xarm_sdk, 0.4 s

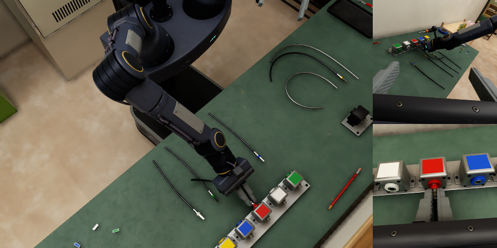R 655 -330 888, 77 -7 -63, -10 -100 0, 7. L 398 93 1149, 39 -89 -25, -85 -45 26, 110. Camera 696 -573 1859, -33 28 -90, 74 68 -5
right.set_servo_cartesian([654.9, -329.5, 888.2, 180.0, -51.0, -5.5])
right.set_gripper_position(51)
left.set_servo_cartesian([398.4, 93.0, 1148.7, 132.9, -68.9, -17.1])
left.set_gripper_position(850)

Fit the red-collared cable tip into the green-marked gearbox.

right.set_servo_cartesian([647.5, -328.7, 889.1, 180.0, -51.0, -5.4])
right.set_gripper_position(0)
left.set_servo_cartesian([398.5, 93.2, 1148.6, 133.0, -68.9, -17.1])
